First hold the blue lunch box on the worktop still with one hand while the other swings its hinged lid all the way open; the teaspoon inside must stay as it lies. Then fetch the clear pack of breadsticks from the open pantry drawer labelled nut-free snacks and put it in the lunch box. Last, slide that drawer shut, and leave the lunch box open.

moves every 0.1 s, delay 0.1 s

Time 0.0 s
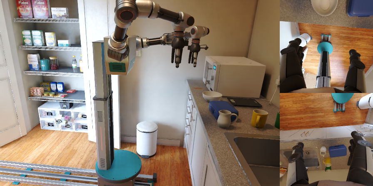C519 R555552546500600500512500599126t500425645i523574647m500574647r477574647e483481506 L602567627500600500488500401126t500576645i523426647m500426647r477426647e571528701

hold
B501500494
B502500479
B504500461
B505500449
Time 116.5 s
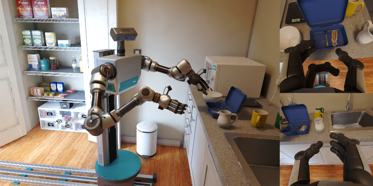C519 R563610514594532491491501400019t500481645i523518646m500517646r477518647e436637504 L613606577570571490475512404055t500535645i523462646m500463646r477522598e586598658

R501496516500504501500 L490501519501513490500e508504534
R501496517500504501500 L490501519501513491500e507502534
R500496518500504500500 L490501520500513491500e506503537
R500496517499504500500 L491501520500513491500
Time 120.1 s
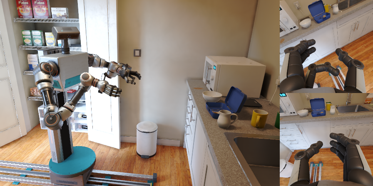C519 R462606566594533489489500401019t500481645i523518646m500517646r477518647e365646533 L489606636583540461447531421055t500535645i523462646m500463646r477522598e465607737

B442485511
B446487511
B450489510
B454489509
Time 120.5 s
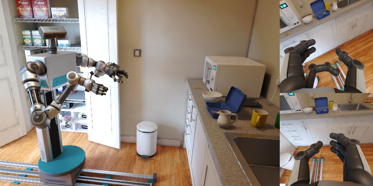C519 R439606574594532493492500400019t500481645i523518646m500517646r477518647e342646537 L464605645584540464450531419055t500535645i523462646m500463646r477522598e435607745

B459491507
B465493506
B471494506
B477496505
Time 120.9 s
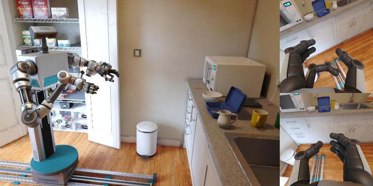C519 R423606579594532495494500400019t500481645i523518646m500517646r477518647e326646540 L446605650585540465452531418055t500535645i523462646m500463646r477522598e415607750

B483497503
B490498502
B496499501
B499500503
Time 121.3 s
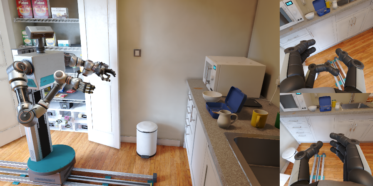C519 R417606581594532496495500400019t500481645i523518646m500517646r477518647e320646541 L440605653585540466453531417055t500535645i523462646m500463646r477522598e406607752

B498500508
B496499515
B495499521
B493499527
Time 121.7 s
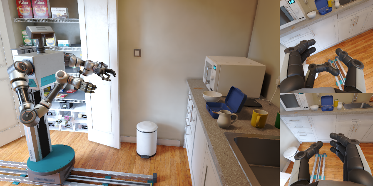C519 R419606585595533499499500400019t500481645i523518646m500517646r477518647e322646542 L440606658586540469456531416055t500535645i523462646m500463646r477522598e402607755

B491499532
B490498538
B489499544
B486500549
